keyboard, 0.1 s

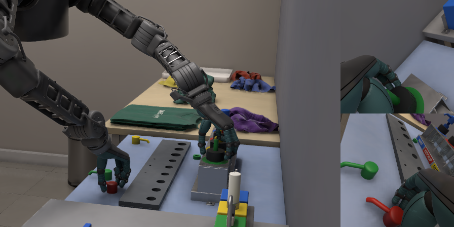R -144 537 1370, 0 100 0, 65 0 76, 43, tips 15 18 124, 24 76 125, 6 76 126, -10 40 66. L 143 433 1374, -1 100 0, -88 -1 48, 59, tips 15 -9 124, 24 -84 125, 6 -84 126, -10 -40 66. Base. Camera 559, 1 23 97, 100 -4 0

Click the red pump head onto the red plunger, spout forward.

L> q4 x1
